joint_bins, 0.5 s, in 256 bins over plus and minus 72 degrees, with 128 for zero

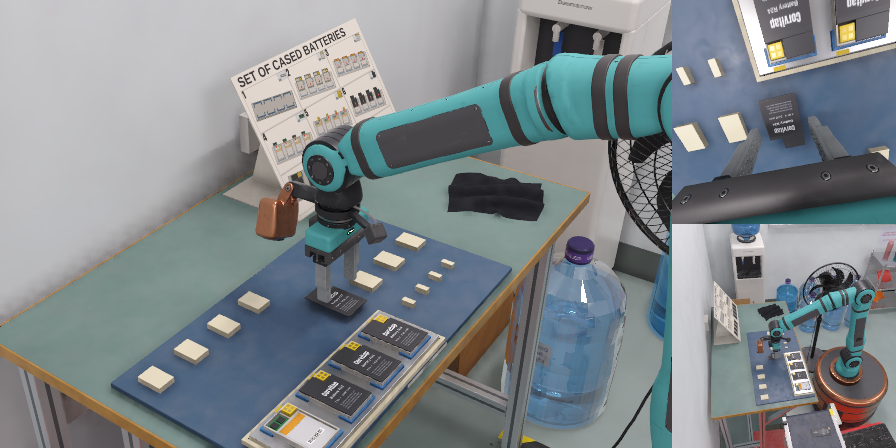R joints 2 3 116 0 61 -1, 639 -24 61, -1 1 -100, 2 100 1, 64. Camera 34 904 863, 47 -71 -53, -84 -55 0

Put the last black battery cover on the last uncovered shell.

128 128 128 128 128 128 149
